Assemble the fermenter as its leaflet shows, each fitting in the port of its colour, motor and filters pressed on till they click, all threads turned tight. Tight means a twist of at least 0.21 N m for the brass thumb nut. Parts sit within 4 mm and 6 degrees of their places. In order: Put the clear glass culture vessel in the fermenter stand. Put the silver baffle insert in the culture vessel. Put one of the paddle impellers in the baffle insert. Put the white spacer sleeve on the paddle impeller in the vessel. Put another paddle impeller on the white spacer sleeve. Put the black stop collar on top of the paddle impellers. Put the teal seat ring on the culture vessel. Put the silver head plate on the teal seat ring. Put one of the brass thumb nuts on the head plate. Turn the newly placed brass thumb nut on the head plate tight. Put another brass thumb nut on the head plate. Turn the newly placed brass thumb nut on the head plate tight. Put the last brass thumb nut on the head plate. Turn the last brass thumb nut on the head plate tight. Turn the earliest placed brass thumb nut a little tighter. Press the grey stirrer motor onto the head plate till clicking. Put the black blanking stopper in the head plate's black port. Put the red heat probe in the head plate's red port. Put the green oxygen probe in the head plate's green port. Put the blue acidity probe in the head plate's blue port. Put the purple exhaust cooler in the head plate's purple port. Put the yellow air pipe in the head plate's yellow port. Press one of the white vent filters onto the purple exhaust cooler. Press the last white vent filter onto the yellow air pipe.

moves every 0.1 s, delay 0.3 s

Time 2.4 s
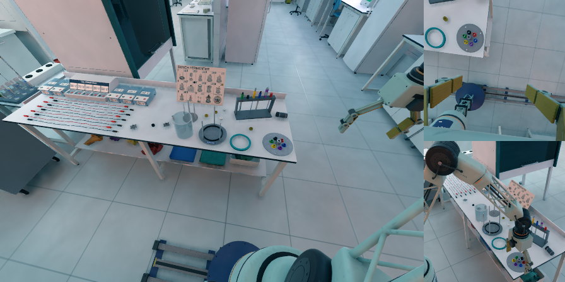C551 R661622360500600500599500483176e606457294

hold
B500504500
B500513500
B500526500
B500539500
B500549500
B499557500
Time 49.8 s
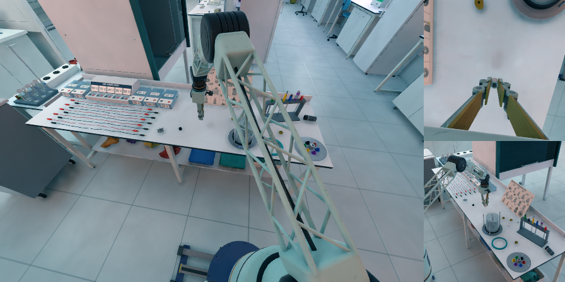C551 R481695469499600502486502401019e510538378

R544473478
R545474478
R545474478
R545474478
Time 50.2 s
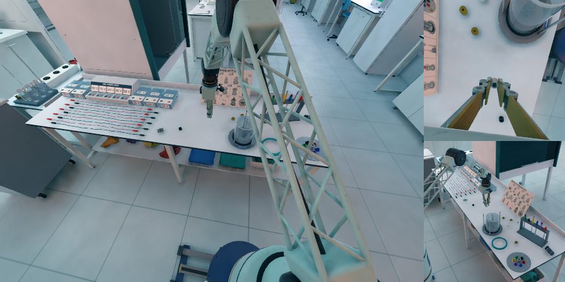C551 R498682461499600503486503401019e521520372

R545475478
R545475477
R545475478
R545475478
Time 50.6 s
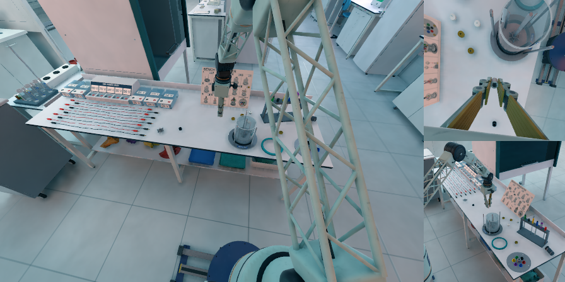C551 R517671452499600503486503401019e533506365

R545476478
R545479478
R543483479
R535492483
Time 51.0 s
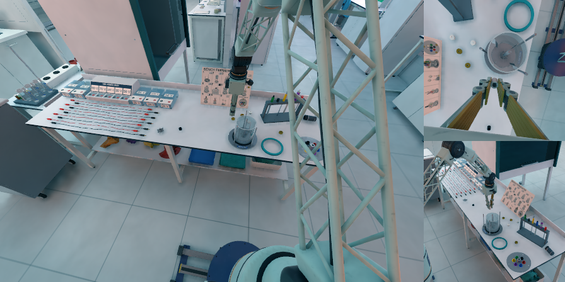C551 R535661442499600503486502401019e544493357

R525502488
R513509494
R505512498
R501509500
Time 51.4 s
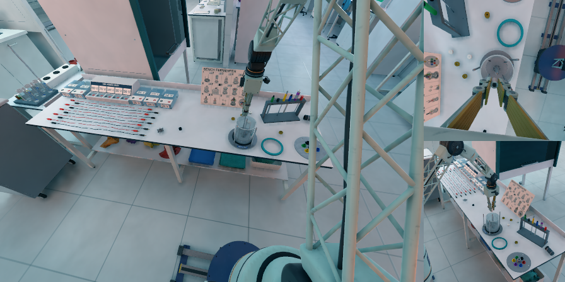C551 R552654434498600502486502401019e555485350

hold
R500500500
hold
hold
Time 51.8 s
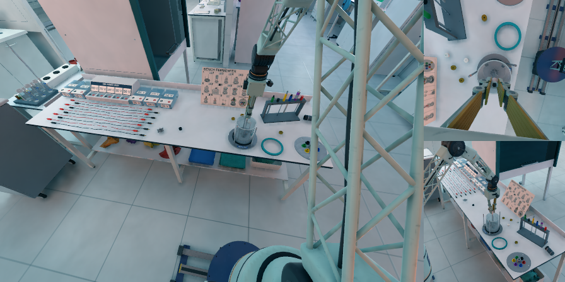C551 R556658432499600501486500401019e556487351

R500502501
R500505501
R500506501
R500506500
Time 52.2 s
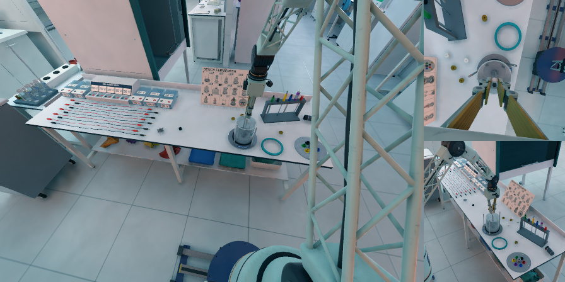C551 R556658432500600501486501401019e556487351

R500505500
R500505500
R500503500
hold
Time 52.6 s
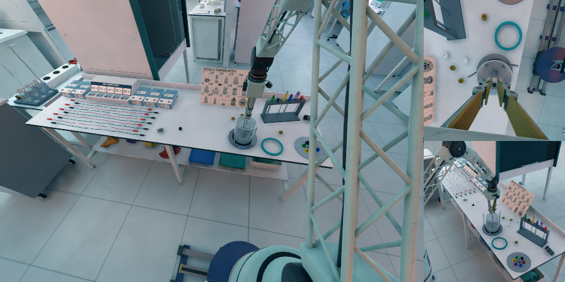C551 R556660433500600501486501401019e556488353

hold
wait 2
R500505500
R500512500
R500523500
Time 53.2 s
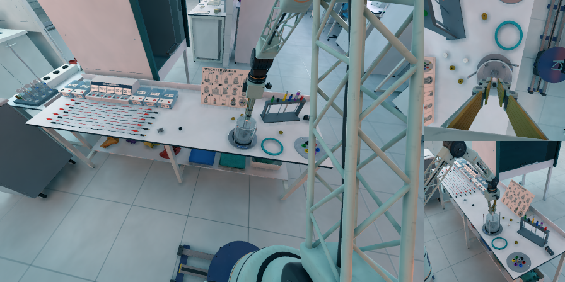C551 R556661433500600501486501401019e556489353

R500531500
R500537500501500500500
R500538500
R500538500
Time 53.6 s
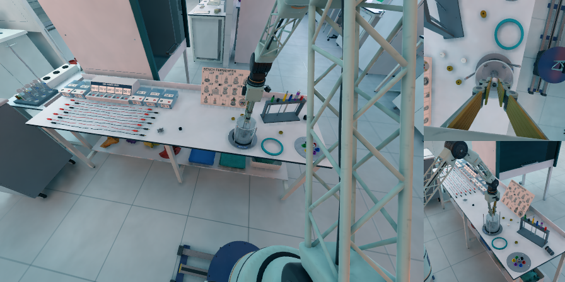C551 R556668433500600500486500401019e556492356

R500537500
R500530499
R500522499
R500514500
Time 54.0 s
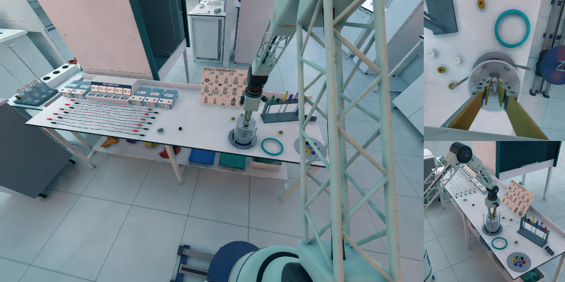C551 R556684433500600500486500401019e556501364

R500510500
hold
hold
hold
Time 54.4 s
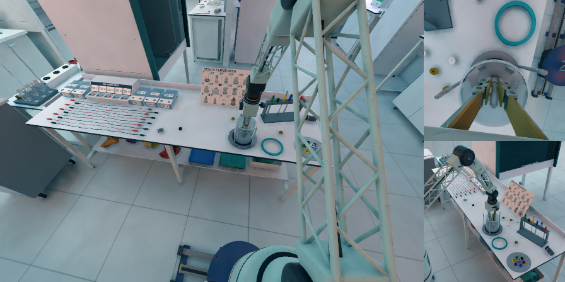C551 R556693433500600501486501401019e556508369

R500500501500500500511
hold
hold
hold
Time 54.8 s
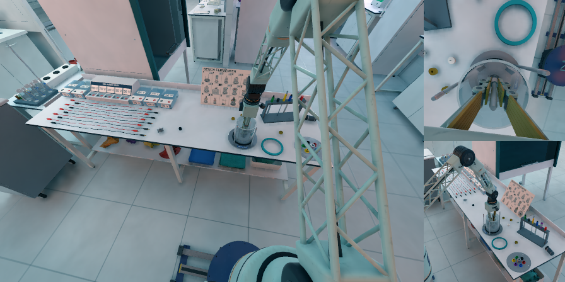C551 R556693432500600501486501401019e556509369

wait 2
R500494500
R500485500
R500470499
R500458499
